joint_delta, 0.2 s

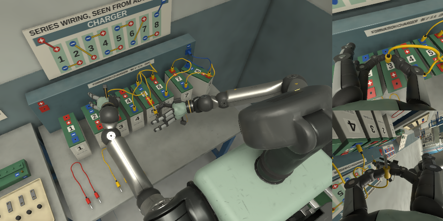R joints 56 49 -92 107 4 4 -15, 555 15 1003, 41 88 -24, -85 47 26, 9, tips 0 -16 128, 23 82 144, 0 11 130, -23 82 144. L joints 20 -2 4 97 -25 -59 90, 740 170 1016, 81 -20 -54, -32 -94 -12, 9, tips 0 16 144, 23 -79 145, 0 -11 146, -23 -78 145. Torso joints 812. Base. Camera 10 307 1918, 48 -31 -82, -51 -86 2

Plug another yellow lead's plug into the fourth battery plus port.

R449470496424595568400491t500508495i500500500m500486491r500500500 L555507442405587552475491t500480490i500499500m500531482r500499500 B500500500
